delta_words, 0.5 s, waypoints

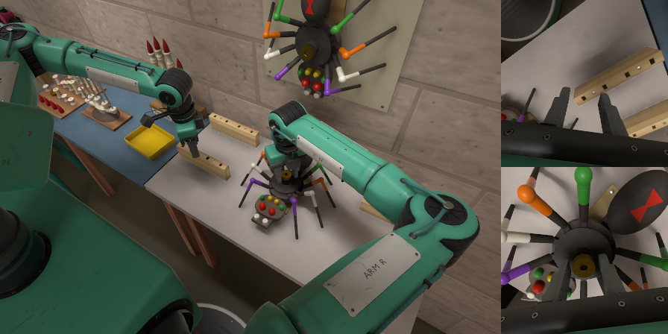R 47 695 547, -1 100 0, 95 1 31, 39. L -214 631 615, 1 100 1, -22 -1 97, 40. Base. Camera 801, -6 76 64, 100 8 0

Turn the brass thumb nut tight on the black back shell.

R right 0 ccw 2 close 39 L right 0 tipaway 0 B500500500
